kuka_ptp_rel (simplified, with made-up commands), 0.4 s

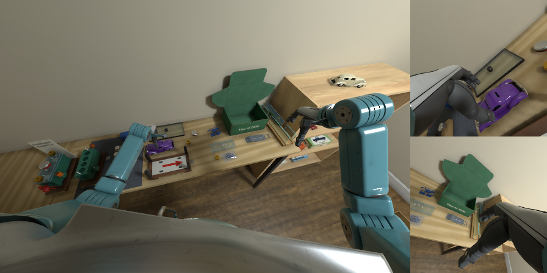R joints 26 26 -7 119 24 -100 19, 473 -276 1112, 0 0 -100, 100 0 0, 96, tips 15 -12 123, 21 106 124, 4 106 125. L joints 14 16 -5 85 -2 -64 31, 503 343 892, 0 0 -100, -91 -41 0, 75, tips 15 -2 125, 21 -92 125, 4 -92 125. Torso joints 463. Base. Head 8 53. Camera 100 10 1511, 60 8 -80, 14 -99 0

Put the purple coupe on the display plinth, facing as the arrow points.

L: PTP_REL {A1 -0.04, A2 -0.15, A3 -0.03, A4 -0.78, A5 -0.19, A6 0.80, A7 0.09}
L: GRIP(75.4)
